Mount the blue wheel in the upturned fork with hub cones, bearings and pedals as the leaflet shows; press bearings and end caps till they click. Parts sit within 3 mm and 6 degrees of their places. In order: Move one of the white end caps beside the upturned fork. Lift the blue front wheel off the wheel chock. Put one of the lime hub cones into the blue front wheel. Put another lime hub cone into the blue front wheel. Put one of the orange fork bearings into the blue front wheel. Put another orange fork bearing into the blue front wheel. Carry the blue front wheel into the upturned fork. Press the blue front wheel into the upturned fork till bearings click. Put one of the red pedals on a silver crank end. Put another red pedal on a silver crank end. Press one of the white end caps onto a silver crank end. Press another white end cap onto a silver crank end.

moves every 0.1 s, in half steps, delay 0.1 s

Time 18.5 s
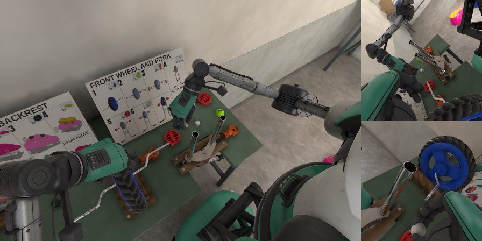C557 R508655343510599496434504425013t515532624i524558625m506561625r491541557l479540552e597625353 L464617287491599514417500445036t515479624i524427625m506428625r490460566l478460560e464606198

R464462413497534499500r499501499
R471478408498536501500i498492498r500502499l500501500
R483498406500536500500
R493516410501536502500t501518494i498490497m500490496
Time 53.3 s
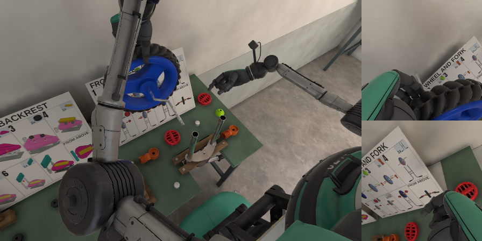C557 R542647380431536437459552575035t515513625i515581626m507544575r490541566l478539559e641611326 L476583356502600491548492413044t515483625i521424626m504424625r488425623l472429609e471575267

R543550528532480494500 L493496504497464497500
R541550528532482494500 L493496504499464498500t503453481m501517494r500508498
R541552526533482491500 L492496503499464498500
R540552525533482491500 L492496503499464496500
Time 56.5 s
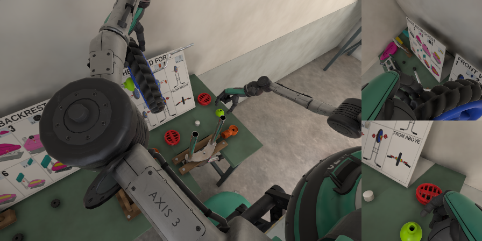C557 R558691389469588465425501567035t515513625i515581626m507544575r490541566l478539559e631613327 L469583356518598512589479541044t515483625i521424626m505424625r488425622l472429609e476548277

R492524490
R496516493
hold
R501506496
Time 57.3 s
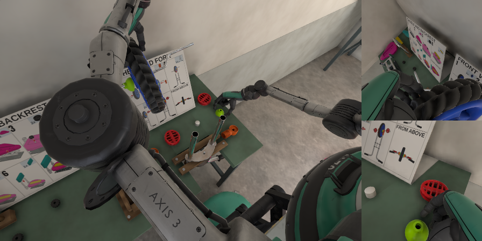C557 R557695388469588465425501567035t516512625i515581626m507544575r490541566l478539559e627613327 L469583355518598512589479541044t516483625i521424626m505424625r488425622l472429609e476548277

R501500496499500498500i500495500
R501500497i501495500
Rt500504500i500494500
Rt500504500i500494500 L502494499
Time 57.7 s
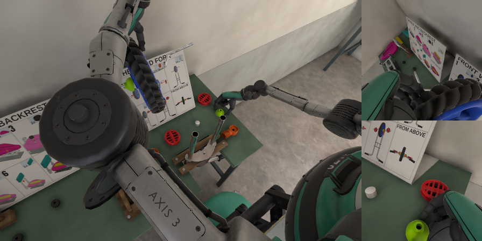C557 R556694388470588464425501567029t515516625i515577626m507544575r490541566l478539559e628614327 L469583355518598511589479541044t516483625i521424626m505424625r488425622l472429609e476548277

Rt500504500i500494500
Rt500505500i500493500
Rt500505500i500493500
Rt500501499i500497499
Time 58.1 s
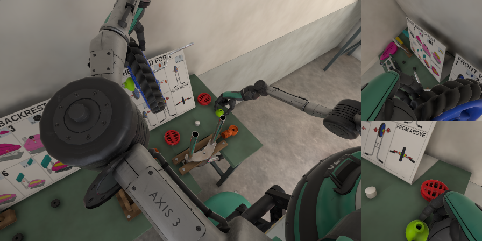C557 R556694388470588465425501567022t515520625i515572626m507544575r490541566l478539559e628614327 L469583356518598512589479541044t516483625i521424626m505424625r488425622l472429609e476548277

Rt500506499i500493498m500500499l501500499
Rt500510498i501488497m500500497r500500497l501500497
Rt501513497i502487497
R500496500m500500497
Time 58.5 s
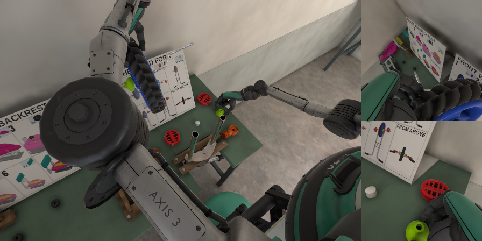C557 R557695388470588464425501567020t515521624i515569625m507544573r490541564l479540558e628614326 L469583356518598511589479541044t516483625i521424626m505424625r488425622l472429609e476548277

R499484498t500513497m500500497r500500497l500500498
R499468498t500509499i500492499m500500497l500500498
R500454500496504506500t500505499i500495499m500500497r499500497l500500498
R501446502489508510500m500500497r499500497l500501498 L501496497502500499500
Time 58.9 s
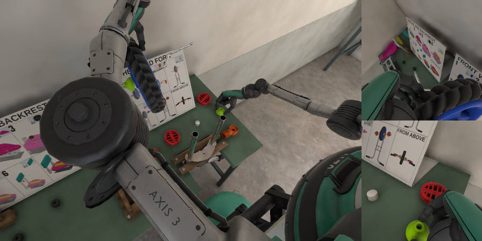C557 R557690387470588464426501567019t515522624i515569626m507544569r491540561l479540555e631614326 L469583356518598511589479541044t516483625i521424626m505424625r488425622l472429609e476548277

R499442503482512515500t500505499m500500497r500501498
R497438503479514520500
R495434504478516522500r500501500e523494499 Lt502453481m500516495r501507499
R493430504475516521500t500507499i500494499e523494501
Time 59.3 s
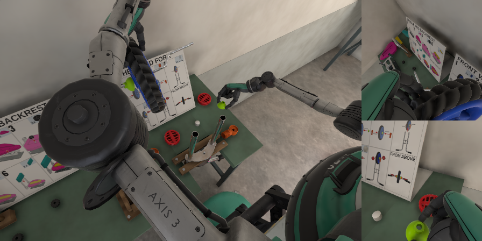C557 R556678388457579457432503573020t515521624i515570625m507544566r490541559l479541553e636613325 L469583356518598512589478541044t516483625i521424626m505424625r488425622l472429609e476548277

R491422505475516521500t500506499
R489420504476516523500
R485414505476518523500t500507499i501493499
R482412504475516521500t500508499i501492498m500501499r500501499l500500499
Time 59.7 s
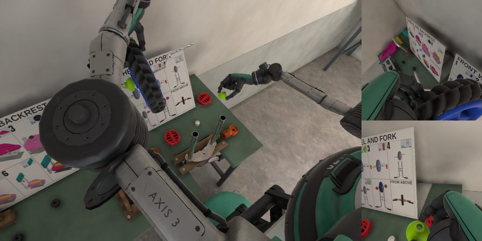C557 R553661389440563450441507580020t515521624i515570625m507544566r490541559l479541553e640612325 L469583356518598512589478541044t516483625i521424626m504424625r488425622l472429609e476548277

R482412504475516521500t500506499i501494499
R480410504476516523500
R478410503476516523500t500507499m500500501
R478410503476518523500t500506499r500500501l500500501
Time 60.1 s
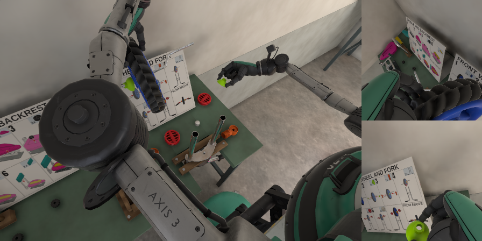C557 R548641390426544449450514585021t515521624i515570625m507545565r490542558l478541552e643612324 L469583356518598512589478541044t516483625i521424626m504424625r488425622l472429609e476548277

R477414501475518521500
R477418501475516521500
R475422500476516523500
R472426499476516523500l501500500e499500498
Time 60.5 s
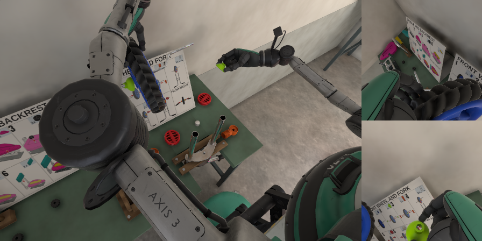C557 R543623391415523453458523588021t515521624i515570625m507545566r490542559l478541553e644612323 L469583356518598512589478541044t516483625i521424626m504424625r488425622l472429609e476548277

R472432497476516523500
R471438495477516520500
R472450491477518520500
R469458489475518521500
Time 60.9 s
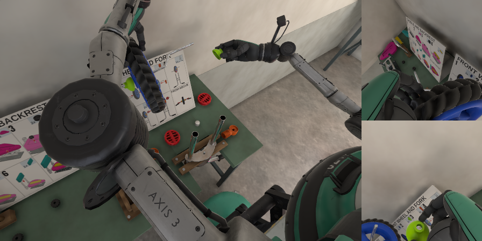C557 R536608391408503462465533587021t515521624i515570625m507545566r490542559l479541553e643612323 L469583356518598512589478541044t516483625i521424626m504424625r488425622l472429609e476548277

R468472487476516523500
R468482487478516522500
R475492487482514516500
R484496489487510511500
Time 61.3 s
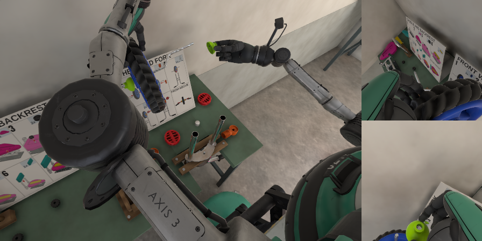C557 R529602389405483475470543585021t515521624i515570625m507545566r490542559l479541553e640615319 L469583356518598512589478541044t516483625i521424626m504424625r488425622l472429609e476548277

R492500494494504506500 Lt501453481
hold
hold
hold
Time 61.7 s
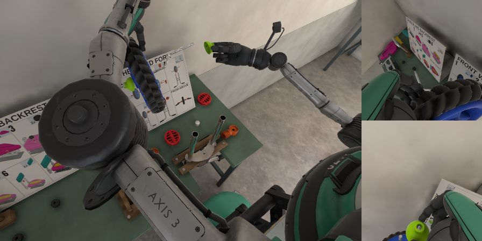C557 R528602388405478478471546584021t515521624i515570625m507545566r490542559l479541553e638617317 L469583356518598512589478541044t515483625i521424626m504424625r488425622l472429609e476548277

R489490497498500501500
R473480496496500499500
R458472493496500499500
R451470493496500499500
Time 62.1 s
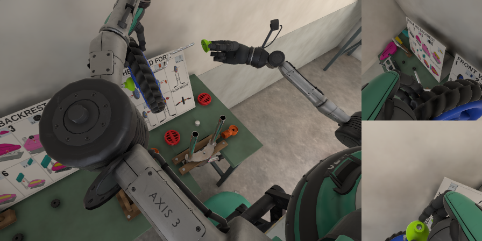C557 R523599387405478479471548583021t515521624i515570625m507545566r490542559l479541553e635617319 L469583356518598512589478541044t515483625i521424626m504424625r488425622l472429609e476548277

R456480489496500501500
R466494488
R477502489
R487502492
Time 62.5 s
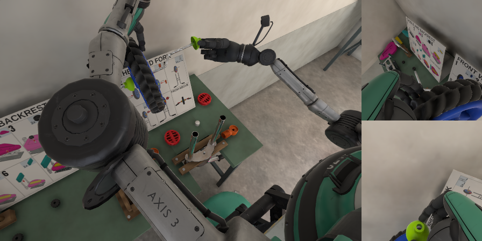C557 R515596385405477479470549582021t515521624i515570625m507545566r490542559l479541553e630618319 L469583356518598512589478541044t515483625i521424626m504424625r488425622l472429609e476548277

hold
hold
hold
R499498496
R494500496
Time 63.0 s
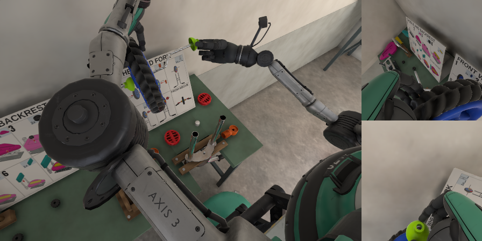C557 R514597385405477479471549582021t515521624i515570625m507545566r490542559l479541553e628618319 L469583356518598512589478541044t515483625i521424626m504424625r488425622l472429609e476548277

R492500494500502500500
R492500494
R494500494
R494500494
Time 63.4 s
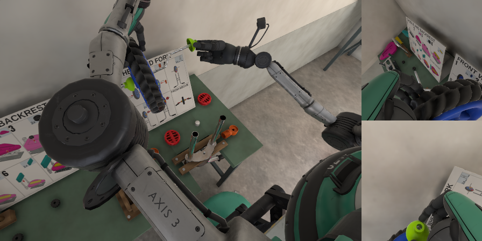C557 R512597384405477480471549582021t515521624i515570625m507545566r490542559l479541553e627618318 L469583356518598512589478541044t515483625i521424626m504424625r488425622l472429609e476548277

R494500496
hold
Rt499506499
hold
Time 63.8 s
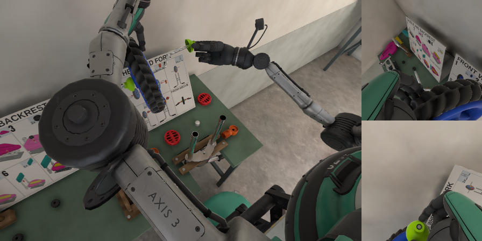C557 R511597383405478480471549582021t515521624i515570626m507545566r490542559l479541553e626619318 L469583356518598512589478541044t515483625i521424626m504424625r488425622l472429609e476548277

hold
R491502492
R479504488500498500500
R467506484
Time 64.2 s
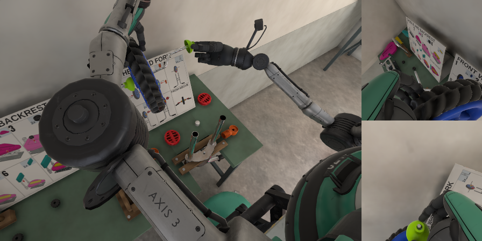C557 R510598382405477480471549582021t514521624i515570626m507545566r490542559l479541553e625619317 L469583356518598512589478541044t515483625i521424626m504424625r488425622l472429609e476548277

R462508481498496501500
R459508480
R461506479
R469506483
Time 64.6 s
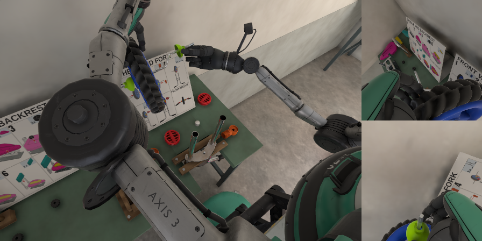C557 R502599378405477478469550581021t514521624i515570626m507545566r490542559l479541553e620619317 L469583356518598512589478541044t515483625i521424626m504424625r488425622l472429609e476548277

R479504488
R489502493
hold
hold
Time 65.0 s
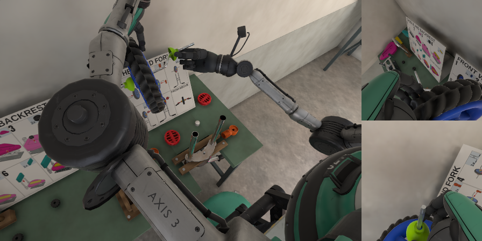C557 R498600376405477478469550581021t514521624i515570626m507545566r490542559l479541553e616620315 L469583356518598512589478541044t515483625i521424626m504424625r488425622l472429609e476548277

hold
Rt500503500i500497500e506498506
R504498499t500499500i500499500
R512496504i500501500e516496511
R522492508t500498500i500502500e521496512
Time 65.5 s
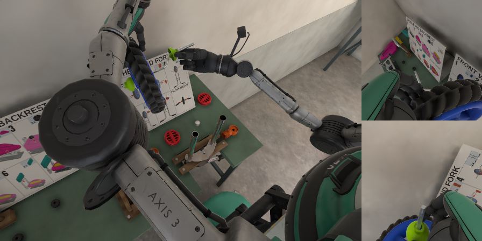C557 R498600376405477478469550581022t514521624i515571626m507545566r490542559l479541553e617620316 L469583356518598512589478541044t515483625i521424626m504424625r488425622l472429609e476548277

R525492511t500497500i500505500m500500501r500500501l500500501
R522494509i500506500m500499504r500500502
Rt501498500m500500505r500500503l500499502
R504498501m500500506 Lt503453481
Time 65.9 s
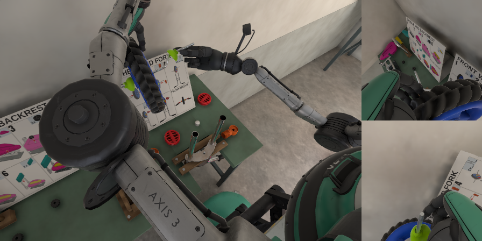C557 R503599379405477478470550581027t514518624i515575626m507544568r490542560l479541554e621619318 L469583356518598512589478541044t515483625i521424626m504424625r488425622l472429609e476548277

Rm500500504r500500502l500500502
Rm499499503r500500502l500500502
Rt500503500i500496500r500498504l500499504
Rt500509500i500490500
